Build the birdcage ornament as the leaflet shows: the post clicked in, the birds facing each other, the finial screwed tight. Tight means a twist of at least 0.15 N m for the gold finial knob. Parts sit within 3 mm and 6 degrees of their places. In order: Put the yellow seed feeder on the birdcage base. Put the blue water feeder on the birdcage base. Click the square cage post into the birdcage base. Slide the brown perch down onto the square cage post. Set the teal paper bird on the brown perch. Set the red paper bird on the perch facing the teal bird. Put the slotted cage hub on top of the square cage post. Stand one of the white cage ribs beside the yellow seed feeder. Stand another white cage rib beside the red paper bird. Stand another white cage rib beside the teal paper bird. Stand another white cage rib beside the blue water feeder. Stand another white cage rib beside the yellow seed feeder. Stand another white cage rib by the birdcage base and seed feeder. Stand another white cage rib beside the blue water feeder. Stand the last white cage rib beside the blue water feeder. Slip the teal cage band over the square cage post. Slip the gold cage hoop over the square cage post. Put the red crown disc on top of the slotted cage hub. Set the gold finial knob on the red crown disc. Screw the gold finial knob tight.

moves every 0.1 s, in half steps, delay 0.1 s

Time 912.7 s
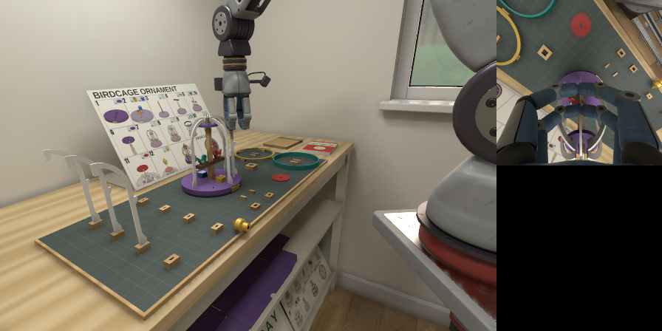C519 R494536430500600501523501403000t518492630i518505630m482509630r482494631e548419373

R502508501
R500508500
R500508500
hold
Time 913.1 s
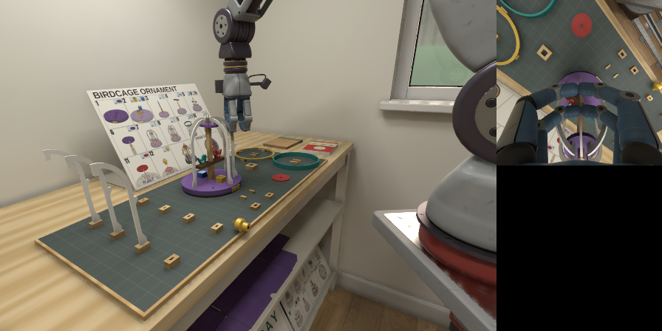C519 R494537431500600501524501403000t518492630i518505630m482509630r482494631e548419374

hold
R500504500m500496499
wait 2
R500496500
R500492500
R500492500
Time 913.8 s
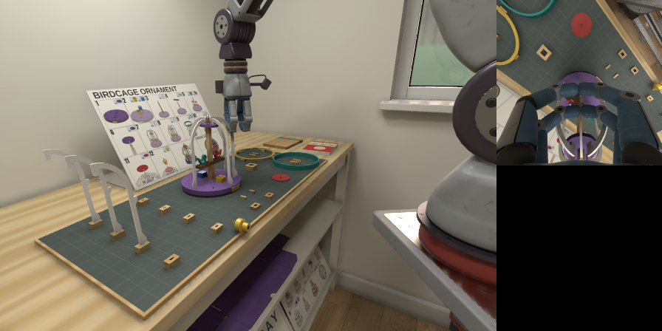C519 R494537430500600500524501403000t518492630i518505630m482509630r482494630e548419374

hold
hold
hold
R498502499500498500500
R497506501
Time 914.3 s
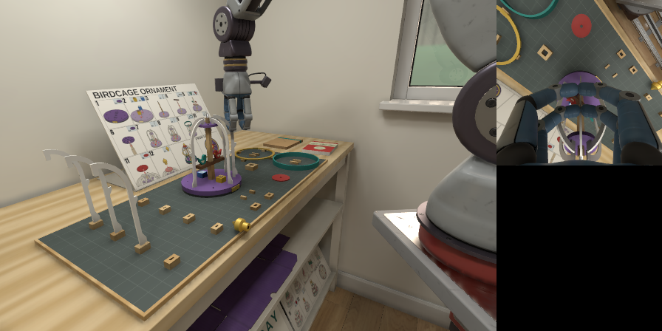C519 R494536430500600501524501403000t518492630i518505630m482509631r482494631e548419373

R497508501
R500508500
hold
hold
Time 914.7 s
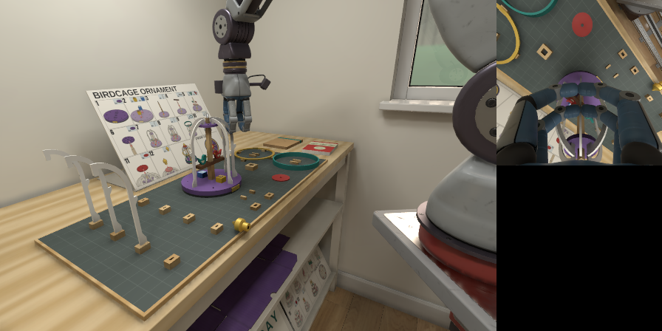C519 R494537431500600501525501403000t518492630i518505630m482509631r482494631e548420374

R500502500
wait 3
Rt500500499i500499499m500497498r500503498
Rt500497500i500504500m500500499r500498499
Rt500493501i500509501m500504500r500493500
